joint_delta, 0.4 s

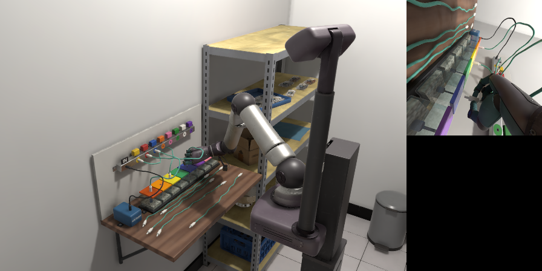R joints 24 60 -12 87 -76 -74 -34, 668 -152 980, 92 0 -40, 4 100 9, 1, tips 17 34 107, 20 55 108, 7 45 62, -10 43 56, -22 42 50. Torso joints 760. Base. Camera -328 1153 1854, 51 -76 -41, -83 -56 0

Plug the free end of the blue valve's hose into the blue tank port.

R503517502487499498507499t501509496i500491494m500500500r500500500l500500500
